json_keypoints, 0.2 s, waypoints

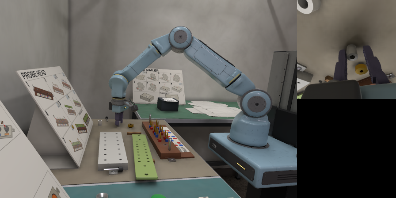R 605 -208 21, 0 0 -100, -51 -86 0, 29. Base. Camera 680 713 306, -22 -96 -17, -97 22 7
{"arm": {"points": [605.2, -208.1, 141.3, 617.9, -187.3, 21.3, 593.0, -229.5, 21.3]}, "base": [0.0, 0.0, 0.000]}

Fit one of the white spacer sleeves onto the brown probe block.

{"arm": {"points": [605.3, -208.1, 141.4, 610.7, -199.7, 21.4, 600.5, -217.0, 21.4]}, "base": [0.0, 0.1, 0.000]}
